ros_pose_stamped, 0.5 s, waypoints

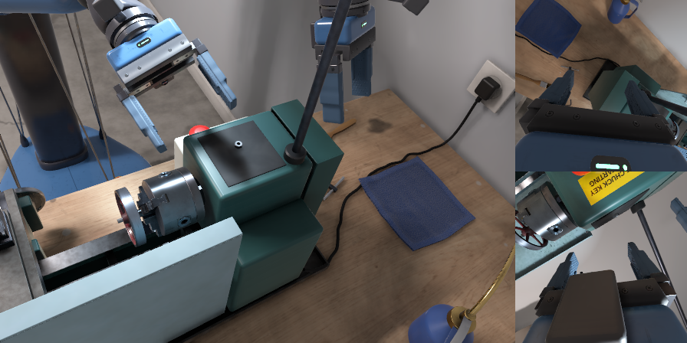R 716 122 306, 93 17 -32, -6 94 33, 94. L 752 354 291, 45 5 -89, 41 -90 15, 94. Camera 1053 -46 682, -48 41 -78, 50 85 14
right_pose: {position: {x: 0.7165, y: 0.1225, z: 0.3060}, orientation: {x: 0.073, y: 0.810, z: 0.154, w: 0.562}}
right_gripper: {position: 0.0940}
left_pose: {position: {x: 0.7524, y: 0.3537, z: 0.2914}, orientation: {x: 0.948, y: 0.221, z: 0.229, w: 0.027}}
left_gripper: {position: 0.0940}

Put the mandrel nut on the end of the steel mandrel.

right_pose: {position: {x: 0.7163, y: 0.1704, z: 0.2934}, orientation: {x: -0.139, y: 0.711, z: 0.131, w: 0.676}}
